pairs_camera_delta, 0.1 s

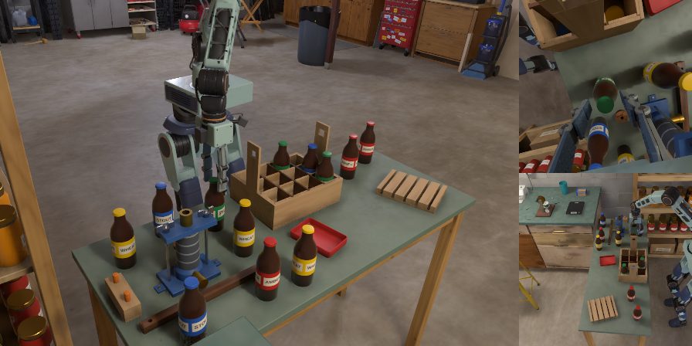R -126 17 1209, -4 87 49, 62 40 -67, 58. Base. Camera 779, 5 -87 -49

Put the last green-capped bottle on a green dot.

position x=+0 y=+0 z=+0 grip=-40 | base forward=+0 left=+0 turn_left=+0.0
